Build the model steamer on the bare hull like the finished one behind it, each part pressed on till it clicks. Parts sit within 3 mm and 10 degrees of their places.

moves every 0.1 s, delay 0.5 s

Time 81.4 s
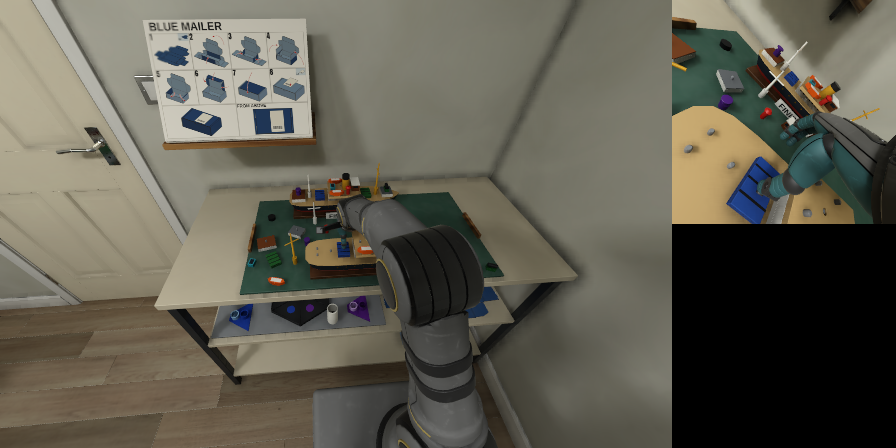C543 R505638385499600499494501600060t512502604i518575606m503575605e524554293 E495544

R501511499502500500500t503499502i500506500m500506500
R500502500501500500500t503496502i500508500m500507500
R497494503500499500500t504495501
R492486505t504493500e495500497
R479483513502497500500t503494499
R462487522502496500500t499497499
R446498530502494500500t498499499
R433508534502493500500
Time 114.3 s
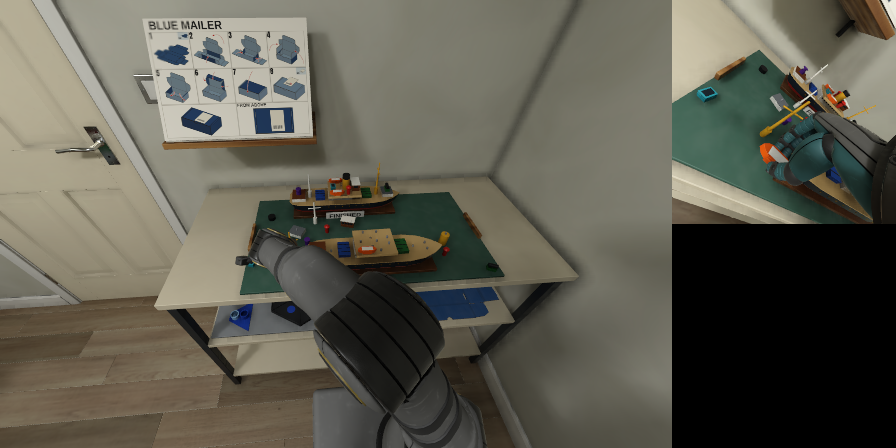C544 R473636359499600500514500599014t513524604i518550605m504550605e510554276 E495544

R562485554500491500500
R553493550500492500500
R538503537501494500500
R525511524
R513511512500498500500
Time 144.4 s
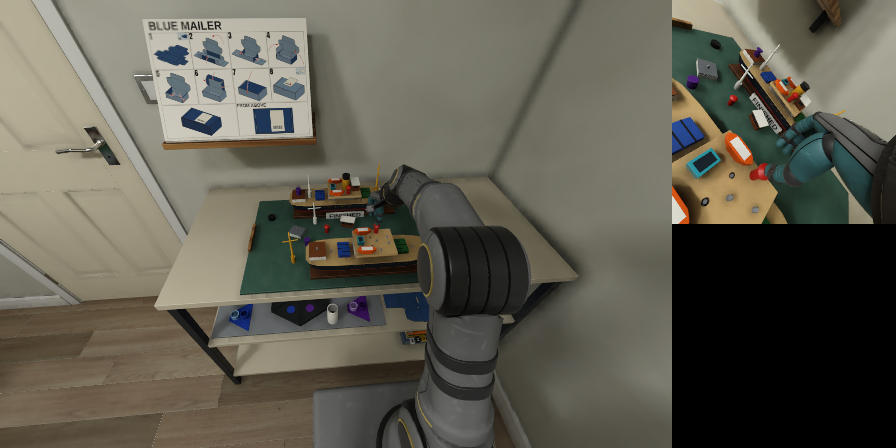C544 R529623391500600500475500597025t513520604i518558605m504558605e535553292 E495544

Rt498500501
Rt497500501
hold
hold
R501507501500500500500t497493501i500506500m500507500
R499499501t497491501i500507500
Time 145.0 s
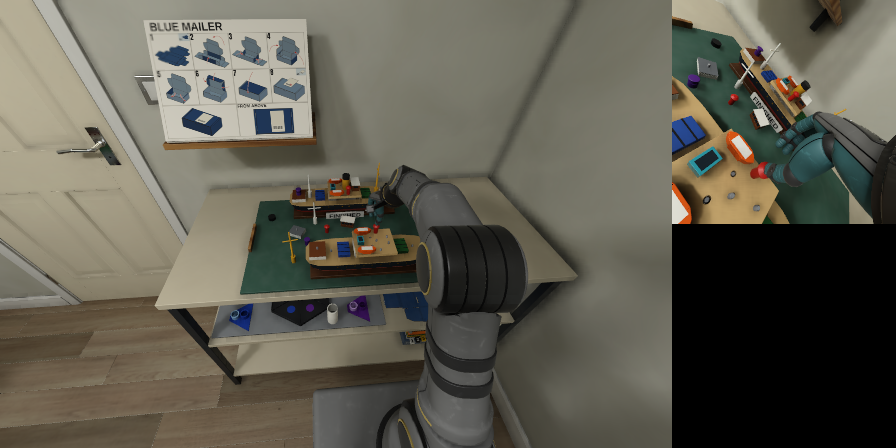C543 R529624392500600499475501597025t514521604i518558605m504558605e535553294 E495544

R493495505t497489501
R484493508501499500500t497489500
R469496516501498500500e487507511
R455502523501497500500t501500500e481512520
R443510530501496500500t502503500e475519528
R437516533501495500500t502504500
R435524534501495500500
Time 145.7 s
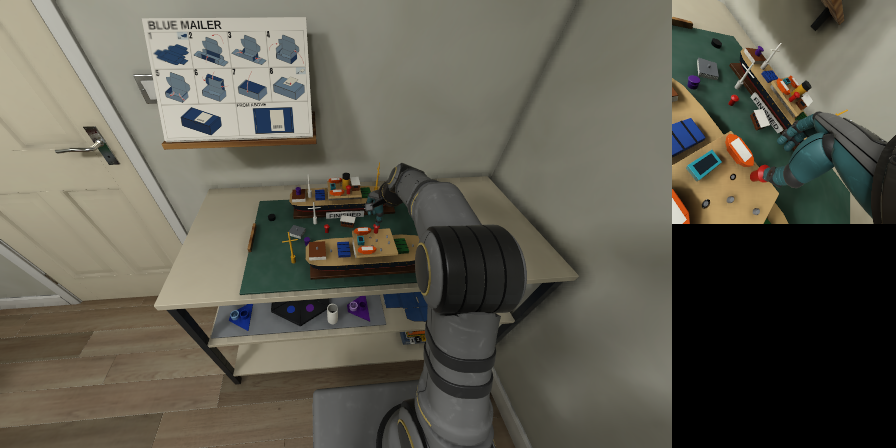C543 R527624390500600498474502597038t511514605i518565605m504565605e533554291 E495544

R438533531501495501500
R450541525
R465546517
R481542510
R492534505
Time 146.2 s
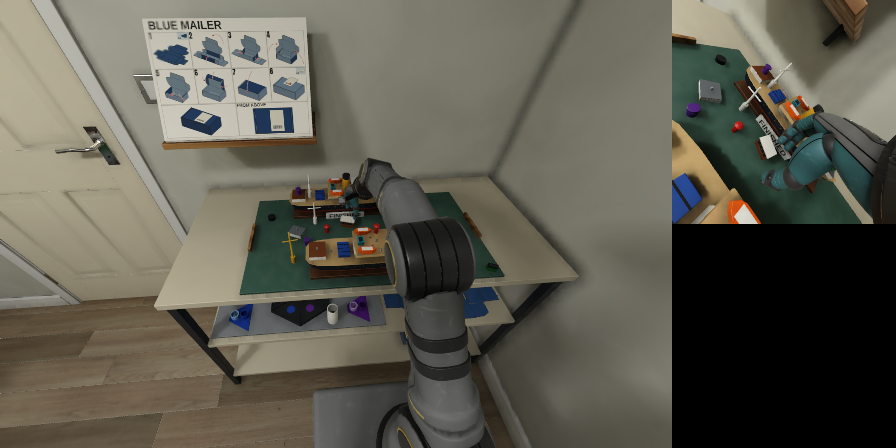C544 R510625401501600499471501596040t512513605i518565605m504565605e528558300 E495544

R497521502500499500500
hold
hold
hold
hold
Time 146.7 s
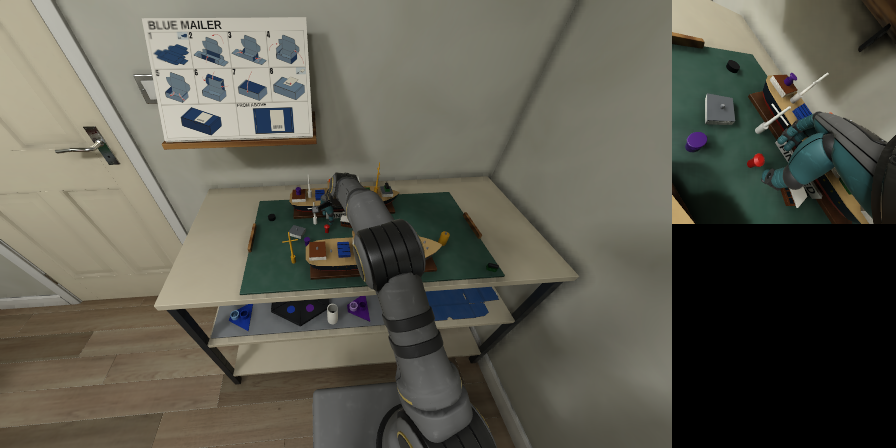C544 R494641409500600499467501595039t512513605i518565605m504565605e519570311 E495544

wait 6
R502499500
hold
hold
hold
hold
R501505500501500500500t500505500i500495500m500495500
R501511499
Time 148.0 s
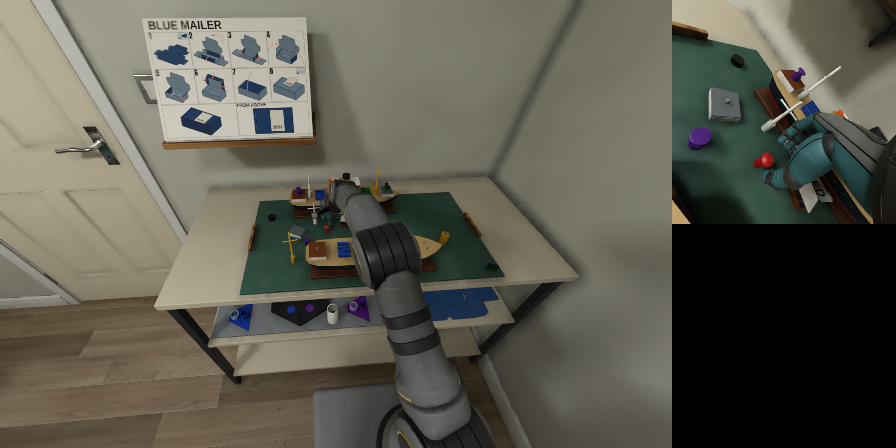C544 R493645409500600499467501594039t512513605i518565605m504565605e519572313 E495544

R501517499t500505500i500494500m500495500
R501519500t500505500i500494500m500495500
R501518500t500505500i500494500m500495500
R501516500t500505500i500494500m500495500
R501510500t500505500i500494500m500495500
Rt500505500i500494500m500495500
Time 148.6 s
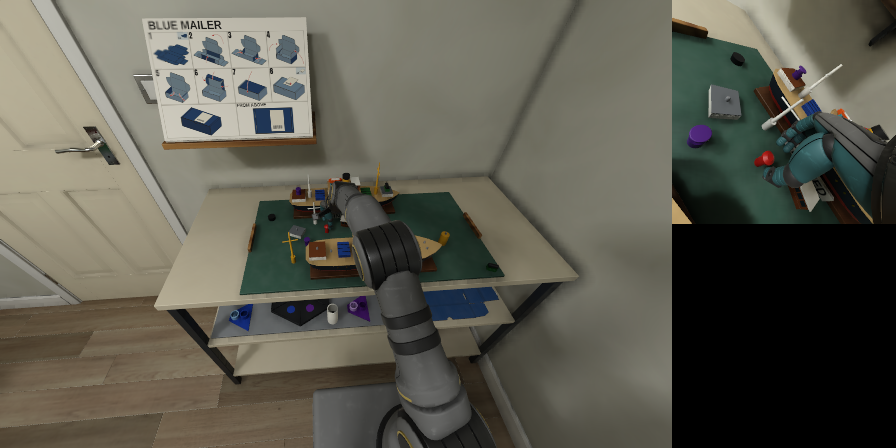C544 R494646409500600500467500594031t513517605i518561605m504561605e519572313 E495544

R500502500t500505500i500494500m500495500
Rt500506500i500494500m500495500
Rt500502500m500495500
Rt500500499i500499499m500495500
Rm500495500
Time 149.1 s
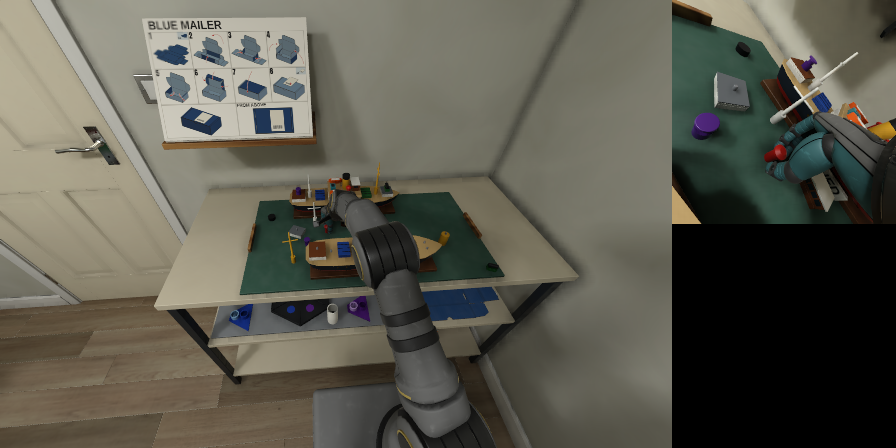C544 R494652409500600500467500594016t513524605i518552606m504553605e519574315 E495544

Rt500504499i499496499m500499500
Rt501508498i499493498m500500499
Rt501512497i499491497m500500498
Rt502514496i499489496m500498498
Rm500499499
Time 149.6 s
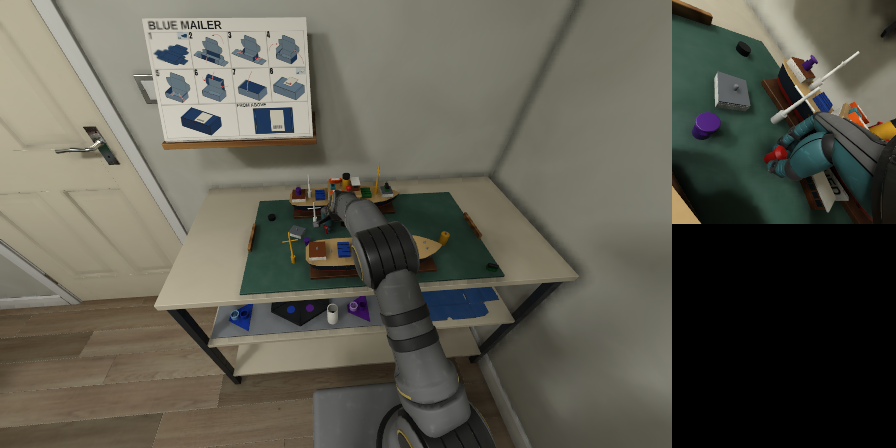C544 R494653409500600500467500594008t512526605i518548606m504546605e519574315 E495544

Rt502508498i500491497m500500501
Rt502505499i500493498m500502501
R501498500
R501490500t503505499
R502478499
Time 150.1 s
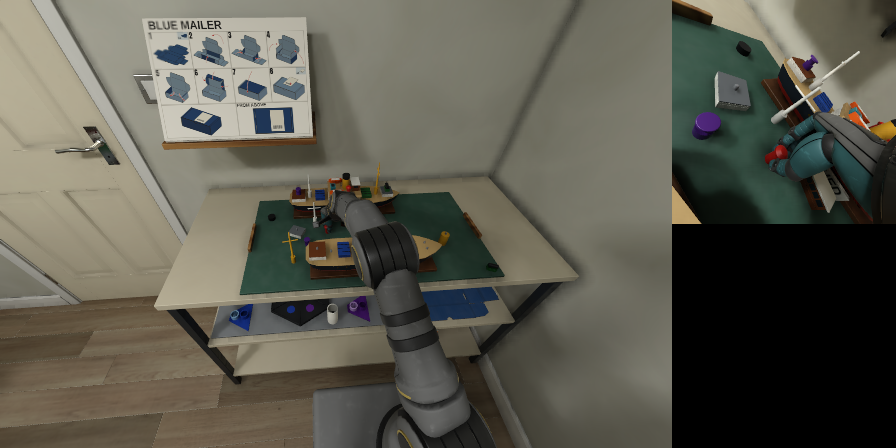C544 R494653409500600500467500594004t511529604i518548606m504543603e519574315 E495544

R506463494
R512451488500498500500
R522445477501496500500
R531445468501494501500
R540450459501493501500t502507498i499492497
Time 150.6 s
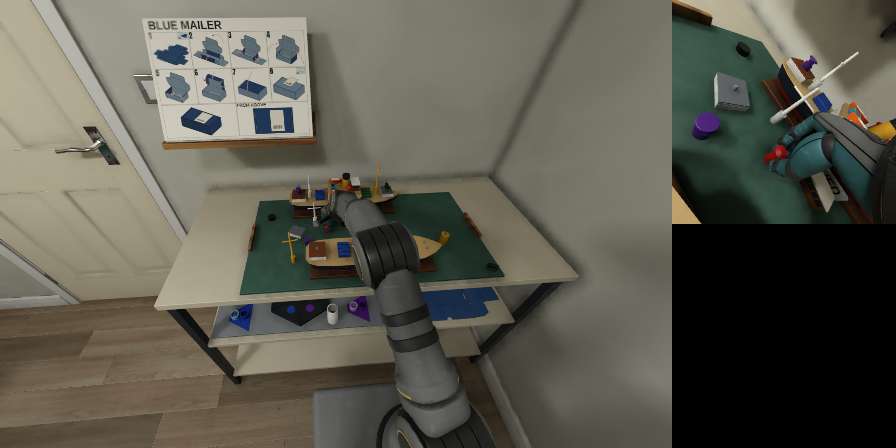C544 R494652409500600500467500594006t512528605i518548606m504545604e519574315 E495544

R544456454501491501500t502508498m500499500
R548465450501490501500t502509498i499491497
R551473447501490501500t502510497
R553482445500490501500t502511496i499490496m500499499
R553491445500489501500t503512496i499489495m500499499
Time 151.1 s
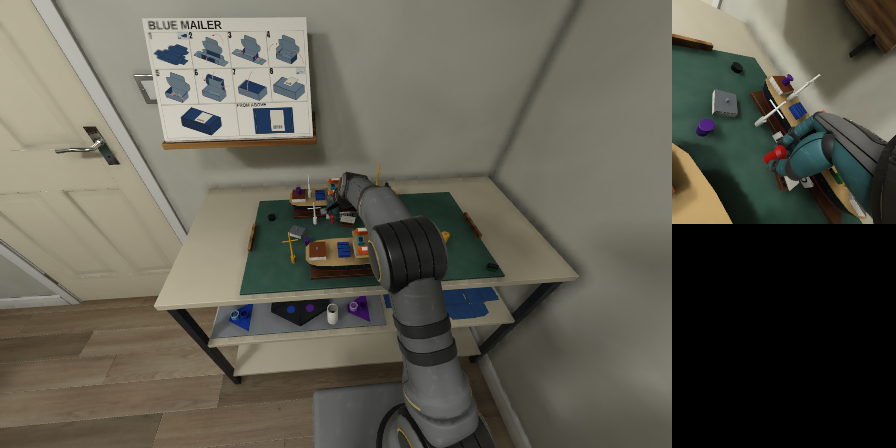C544 R500633403500600501463498593006t512528605i518548606m504545604e524564307 E495544

R548501449500490501500i499489496
R542510456501491501500
R530516469500494501500
R519518481
R509514492t503508499i499491497m500501501
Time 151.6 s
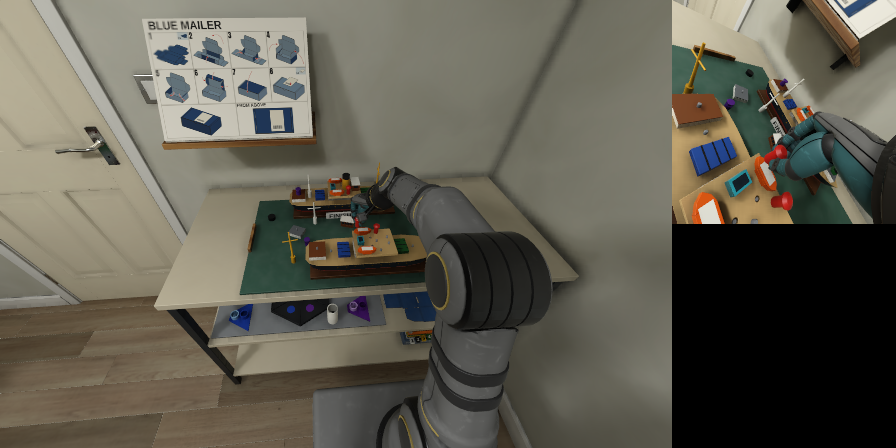C544 R519621383498600503452496588004t511529604i518548606m504544604e536551288 E495544

Rt503505499i499492497
R501504499500500500500m500501501
hold
Ri500493498
hold
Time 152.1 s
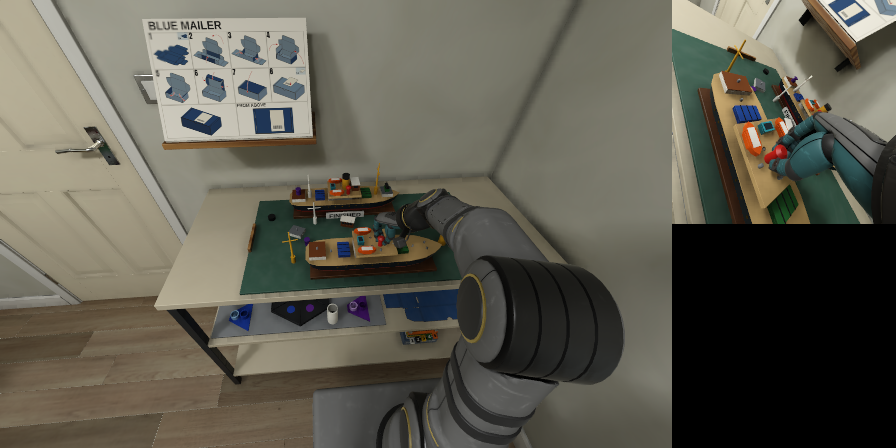C544 R532625369497600504444495583004t511529604i518548606m504544603e539548277 E495544

hold
R501499501
hold
hold
hold
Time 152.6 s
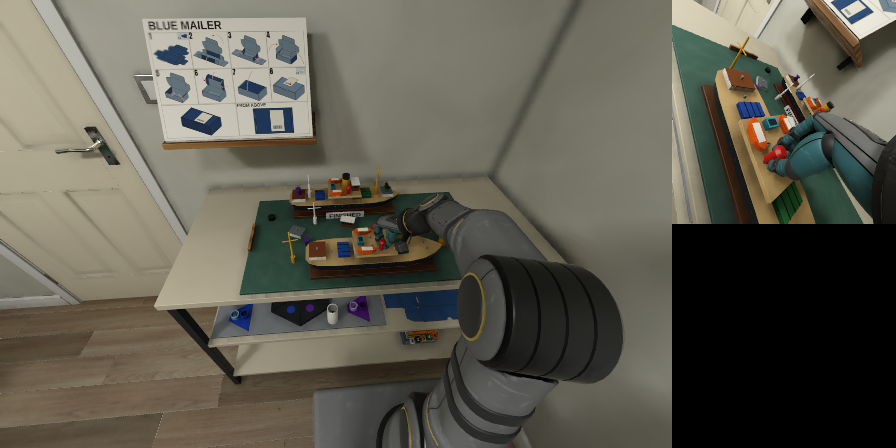C544 R532627369497600504444495583006t512528605i518548606m504545605e539548277 E495544

R501501502
R501502504501500500500
R501503504
R501503503
R501504501
R501506500
R501507500
